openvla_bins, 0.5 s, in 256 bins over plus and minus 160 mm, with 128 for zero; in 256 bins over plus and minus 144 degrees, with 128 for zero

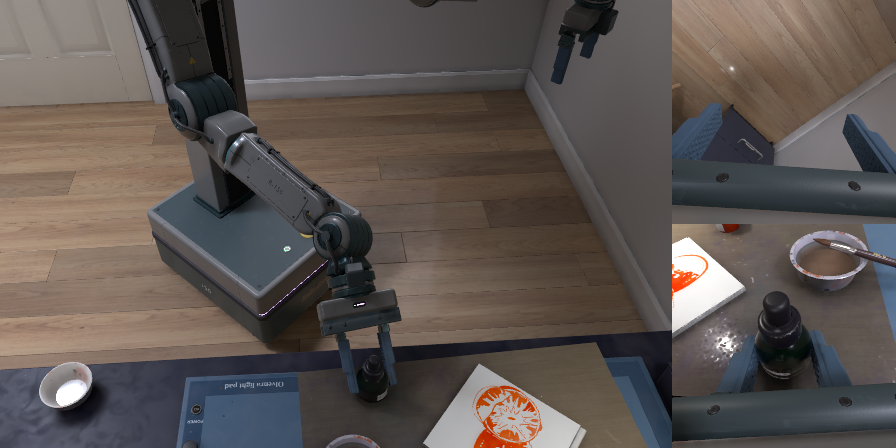R 51 221 837, 20 96 -18, -97 17 -15, 44. L 446 -303 1118, 1 70 72, 66 -54 52, 110. Camera 793, -1 -70 -72

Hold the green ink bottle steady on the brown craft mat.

128 118 117 128 128 128 79 128 128 128 128 128 128 255
